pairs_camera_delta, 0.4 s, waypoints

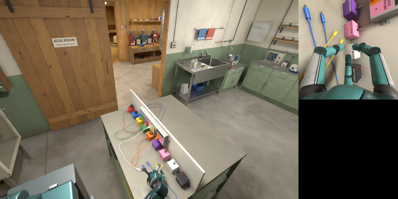R 69 512 1001, 29 -7 95, 88 -37 -30, 28, tips 0 -23 152, 20 11 153, -19 11 152. Base. Camera 1943, 3 -83 -56

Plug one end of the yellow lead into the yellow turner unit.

position x=-22 y=+29 z=+33 rotation rx=-5.9 ry=-8.6 rz=+0.8 grip=-1 index index_x=+0 index_y=+0 index_z=+0 middle middle_x=+0 middle_y=+0 middle_z=+0 | base forward=+0 left=+0 turn_left=+0.0
